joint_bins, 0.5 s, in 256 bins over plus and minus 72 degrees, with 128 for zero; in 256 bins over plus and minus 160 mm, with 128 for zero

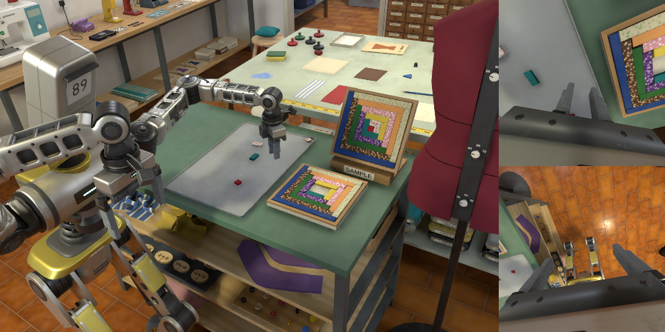R joints 150 17 -119 79 -35 98 -130, 394 -86 369, 0 0 -100, 0 -100 0, 110. L joints 67 107 -70 93 96 -88 43, 268 595 90, 0 0 -100, 83 -56 0, 29. Torso joints 322. Base. Camera 1002 -487 927, -51 65 -56, 82 57 -8

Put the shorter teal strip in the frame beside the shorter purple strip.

128 128 128 128 128 128 128 255 127 148 118 132 135 137 147 70 128 128 128 128
